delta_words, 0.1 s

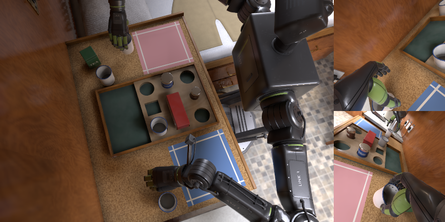R -179 853 617, 1 100 2, -5 2 -100, 58, tips 16 12 124, 21 84 125, 4 87 125, -13 82 122, -28 85 109. L -9 841 42, -1 100 0, 100 1 7, 81, tips 15 1 125, 21 -94 125, 4 -95 125, -12 -95 122, -27 -93 108. Base. Camera 969, 0 95 32, 100 0 0

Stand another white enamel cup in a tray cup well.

R right 32 up 28 near 31 ccw 2 close 15t500518498i499488499m500494499r501498500l500500500 L right 5 down 10 near 52 tipaway 0 open 1t500500500m500500500r500500500l499496498 B500500500
